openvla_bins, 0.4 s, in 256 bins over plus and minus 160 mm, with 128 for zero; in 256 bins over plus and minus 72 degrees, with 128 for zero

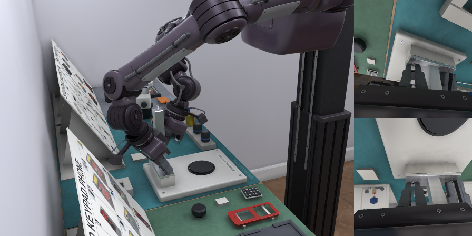R -59 103 1101, -42 89 16, 40 34 -85, 8. L -29 134 1027, 45 66 60, -58 -29 76, 8. Base. Camera 595, -4 -92 -39

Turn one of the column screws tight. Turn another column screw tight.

127 128 128 128 128 128 53 128 128 128 127 128 128 53 128 128 128
